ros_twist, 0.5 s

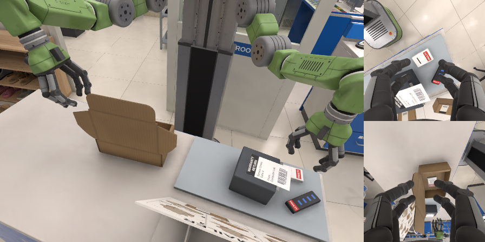R 556 -216 197, 0 41 -91, -100 0 0, 40, tips 18 -28 146, 18 28 146, -18 28 147, -18 -28 147. L 434 447 112, 0 0 -100, 50 87 0, 57, tips 18 36 146, 18 -36 146, -18 -37 147, -18 37 146. Base. Camera 915 211 573, -70 -21 -68, -34 94 6

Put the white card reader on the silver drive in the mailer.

right_twist: {linear: {x: 0.000, y: 0.000, z: 0.000}, angular: {x: 0.00, y: 0.00, z: 0.00}}
right_gripper: {position: 0.040}
right_thumb: {thumb_x: 0.000, thumb_y: 0.000, thumb_z: 0.000}
right_index: {index_x: 0.000, index_y: 0.000, index_z: 0.000}
right_middle: {middle_x: 0.000, middle_y: 0.000, middle_z: 0.000}
right_ring: {ring_x: 0.000, ring_y: 0.000, ring_z: 0.000}
left_twist: {linear: {x: 0.000, y: 0.002, z: 0.000}, angular: {x: 0.00, y: 0.00, z: -0.72}}
left_gripper: {position: 0.057}
left_thumb: {thumb_x: 0.000, thumb_y: 0.000, thumb_z: 0.000}
left_index: {index_x: 0.000, index_y: 0.000, index_z: 0.000}
left_middle: {middle_x: 0.000, middle_y: 0.000, middle_z: 0.000}
left_ring: {ring_x: 0.000, ring_y: 0.000, ring_z: 0.000}
cmd_vel: {linear: {x: 0.000, y: 0.000}, angular: {z: 0.000}}
